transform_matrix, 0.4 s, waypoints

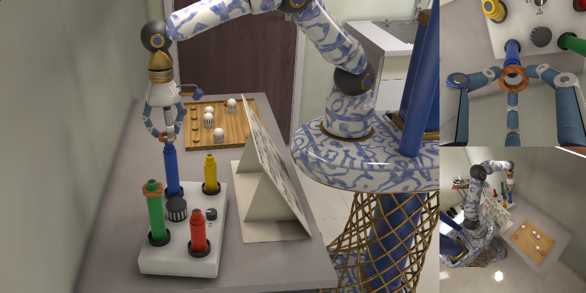R 588 128 1057, 0 0 -100, 72 69 0, 41, tips 0 -27 146, 26 14 146, -25 15 146. Base. Camera 494 1039 1552, -4 -86 -51, -100 6 -3
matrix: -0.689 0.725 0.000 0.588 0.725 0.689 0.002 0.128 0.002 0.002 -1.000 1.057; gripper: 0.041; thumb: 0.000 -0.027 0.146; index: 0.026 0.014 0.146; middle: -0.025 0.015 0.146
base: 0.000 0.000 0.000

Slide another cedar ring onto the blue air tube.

matrix: -0.689 0.725 0.000 0.587 0.725 0.689 0.003 0.126 0.002 0.002 -1.000 1.045; gripper: 0.027; thumb: 0.000 -0.016 0.142; index: 0.012 0.006 0.141; middle: -0.013 0.007 0.141
